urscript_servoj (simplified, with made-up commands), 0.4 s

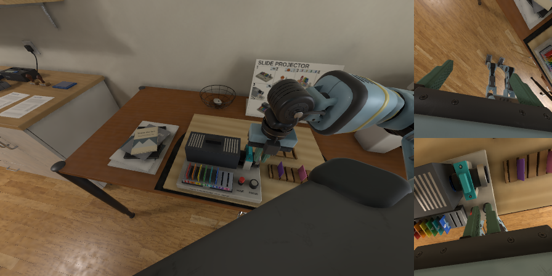R joints 110 72 -81 139 -89 94 -78, 343 -293 152, 1 -1 -100, -58 -81 0, 12. L joints 150 58 -86 107 -60 115 -123, 397 304 401, 0 0 -100, 0 -100 0, 110. Torso joints 419. Base. Head -24 47. Camera 180 -33 520, 62 -28 -73, -41 -91 0
right: servoj([1.9151, 1.2628, -1.4078, 2.4215, -1.5531, 1.6380, -1.3612])
right: rq_move(227)
left: servoj([2.6157, 1.0046, -1.4923, 1.8650, -1.0531, 2.0121, -2.1471])
left: rq_move(0)
set_torso([0.419])
set_base([0.000, 0.000, 0.0000])
set_head([-0.4231, 0.8243])

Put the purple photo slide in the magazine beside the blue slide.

right: servoj([1.7733, 1.5898, -1.4489, 2.3893, -1.6615, 1.4930, -1.7134])
left: servoj([2.6151, 1.0040, -1.4929, 1.8638, -1.0541, 2.0126, -2.1481])
